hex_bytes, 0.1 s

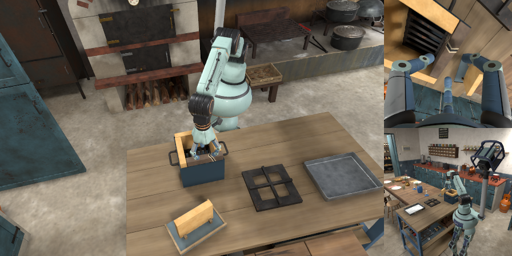R -11 789 671, -1 100 0, 19 0 -98, 62, tips 0 -39 147, 34 20 147, -34 19 146. Base. Camera 1006, -6 69 72, 100 8 0

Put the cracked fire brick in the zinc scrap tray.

7FF7FD88D80080080090A800800800800800800800800800800800800
